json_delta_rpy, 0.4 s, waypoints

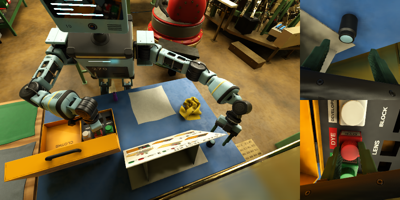R 527 -19 81, 3 -1 -100, -84 -54 -2, 29. L 595 618 84, 39 -35 -85, 67 74 0, 69. Base. Camera 880 197 812, -60 8 -80, 6 100 6

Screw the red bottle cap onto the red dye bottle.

{"right": {"position": {"x": -0.1, "y": 0.2, "z": 0.1}, "rotation": {"roll": 0.0, "pitch": 0.0, "yaw": 0.1}, "grip": 0.40}, "left": {"position": {"x": 0.1, "y": -0.1, "z": -0.3}}, "base": {"forward": 0.0, "left": 0.2, "turn_left": 0.0}}
